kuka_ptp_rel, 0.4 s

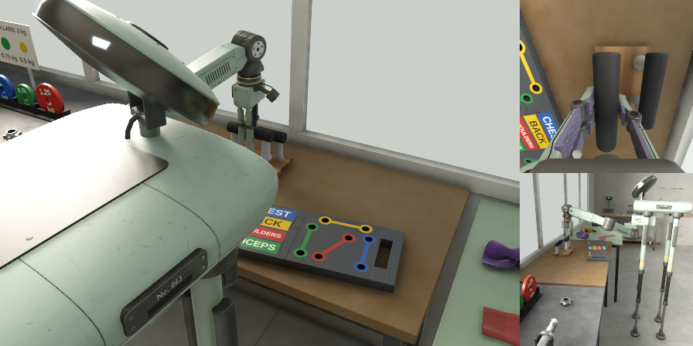R joints -67 108 80 74 75 104 73, 740 266 135, 1 0 -100, 99 11 1, 31. Torso joints 566. Base. Camera -262 -488 791, 69 49 -53, 58 -81 -1

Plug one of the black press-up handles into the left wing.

PTP_REL {A1 -3.51, A2 -0.12, A3 -1.42, A4 5.05, A5 -0.86, A6 -0.10, A7 0.15}
GRIP(0.0)
